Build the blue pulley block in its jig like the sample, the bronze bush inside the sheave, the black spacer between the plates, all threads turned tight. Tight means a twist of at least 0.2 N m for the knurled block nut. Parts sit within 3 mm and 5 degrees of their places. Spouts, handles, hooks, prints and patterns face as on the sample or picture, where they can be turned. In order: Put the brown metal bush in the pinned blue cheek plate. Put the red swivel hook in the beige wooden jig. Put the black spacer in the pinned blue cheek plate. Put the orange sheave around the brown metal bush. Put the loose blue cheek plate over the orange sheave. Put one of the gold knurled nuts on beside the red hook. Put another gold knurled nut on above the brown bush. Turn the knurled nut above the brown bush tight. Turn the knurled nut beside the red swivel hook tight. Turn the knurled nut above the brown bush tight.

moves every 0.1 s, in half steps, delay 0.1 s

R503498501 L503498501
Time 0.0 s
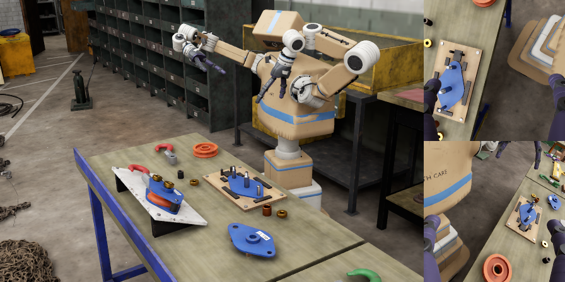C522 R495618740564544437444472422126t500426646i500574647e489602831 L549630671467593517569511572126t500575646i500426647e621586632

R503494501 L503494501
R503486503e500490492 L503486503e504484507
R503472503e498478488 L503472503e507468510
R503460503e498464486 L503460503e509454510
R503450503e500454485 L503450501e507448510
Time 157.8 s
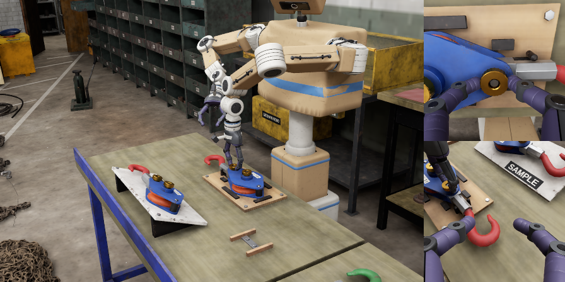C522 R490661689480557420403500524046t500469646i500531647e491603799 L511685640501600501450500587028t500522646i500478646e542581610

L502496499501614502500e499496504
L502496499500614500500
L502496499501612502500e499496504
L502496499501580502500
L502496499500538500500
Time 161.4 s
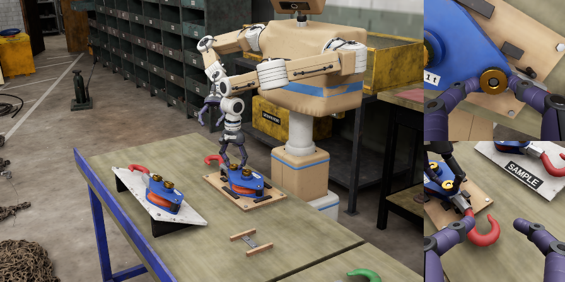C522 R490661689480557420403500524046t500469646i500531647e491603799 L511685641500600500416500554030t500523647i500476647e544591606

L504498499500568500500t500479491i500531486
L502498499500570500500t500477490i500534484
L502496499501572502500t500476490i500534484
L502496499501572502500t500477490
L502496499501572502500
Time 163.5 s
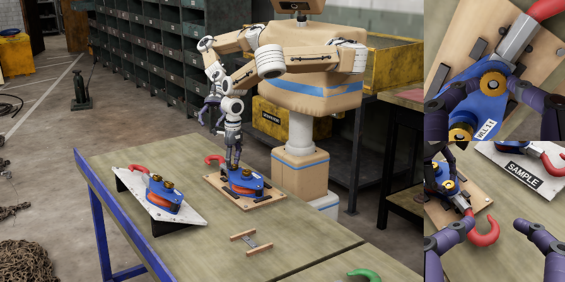C522 R490661689480557420403500524046t500469646i500531647e491603799 L511685641500600500547500588027t500521645i500477646e542581610

L504498499500516500500
hold
hold
Lt500483493i500527489
Lt500494498i500510497
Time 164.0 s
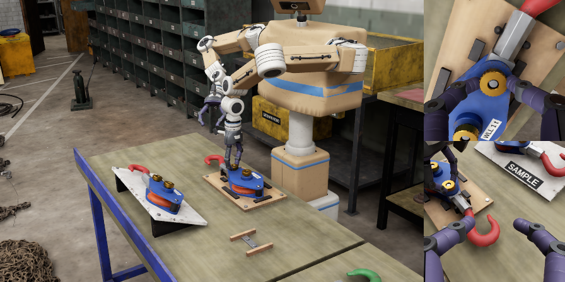C522 R490661689480557420403500524046t500469646i500531647e491603799 L511685641500600500553500585027t500521645i500477646e542581610

Lt500501500i500499500
Lt500503500i500497500
Lt500505500i500495500
Lt500509500i500492500
Lt500507500i500494500
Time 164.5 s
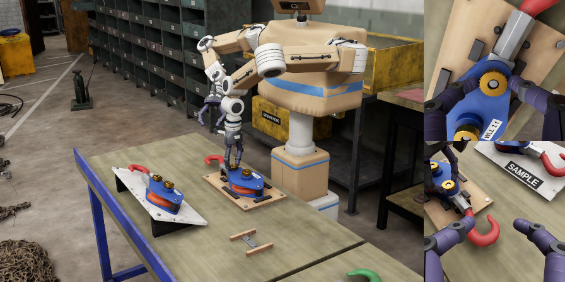C522 R490661689480557420403500524046t500469646i500531647e491603799 L511685641500600500554500584036t500526646i500473646e542581610

Li500497500
L502494499
L502484499
L506468498
L515448489
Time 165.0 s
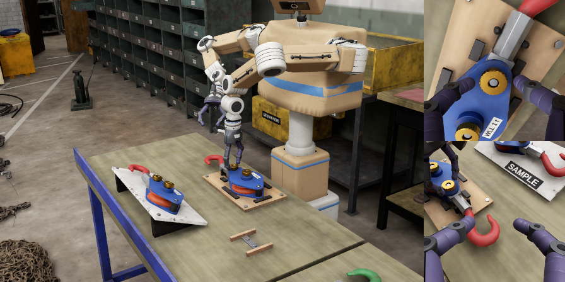C522 R490661689480557420403500524046t500469646i500531647e491603799 L511684641500600500555500584046t500532646i500469646e542580610

L528436477
L548434454
L566442437
L575448431
L575448431
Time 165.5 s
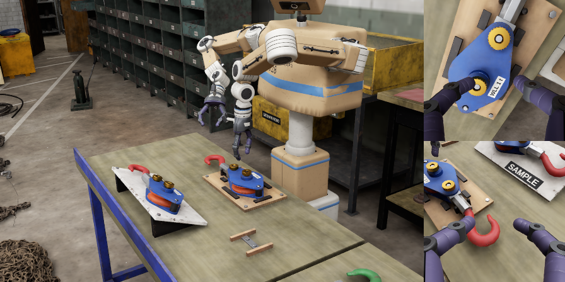C522 R490661689480557420403500524046t500469646i500531647e491603799 L521669631499600500555501584046t500532646i500469646e549568598

L571450432
L566454437
L551466455
L533478471
L517490486
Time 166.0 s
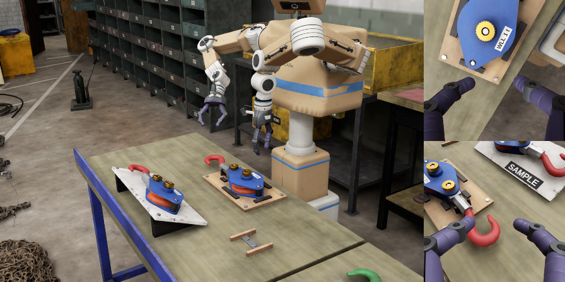C522 R490661689480557420403500524046t500469646i500531647e492603799 L536658616499600500555500584046t500532646i500469646e565558582

hold
L502498499
hold
L502498499500498500500i500501500
L497506503500486500500t500496500i500506499
